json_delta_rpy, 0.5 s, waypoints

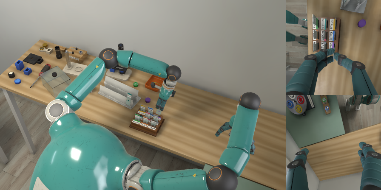R 435 -422 1080, 0 0 -100, 0 100 0, 126, tips 0 -75 146, 12 74 147, -12 74 147. L 508 -3 925, -11 16 -98, 96 26 -7, 0, tips 0 8 144, 12 -5 146, -12 -4 146. Base. Camera -382 -601 2140, 53 43 -73, 63 -77 1

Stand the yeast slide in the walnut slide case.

{"right": {"position": {"x": 0.1, "y": 0.0, "z": 0.0}}, "left": {"position": {"x": -0.6, "y": -1.5, "z": -14.4}, "rotation": {"roll": -2.2, "pitch": -0.3, "yaw": 0.0}, "thumb": {"thumb_x": 0.0, "thumb_y": -17.6, "thumb_z": -9.9}, "index": {"index_x": 0.0, "index_y": 14.2, "index_z": -7.2}, "middle": {"middle_x": 0.0, "middle_y": 15.1, "middle_z": -7.3}}, "base": {"forward": 0.0, "left": 0.1, "turn_left": 0.0}}
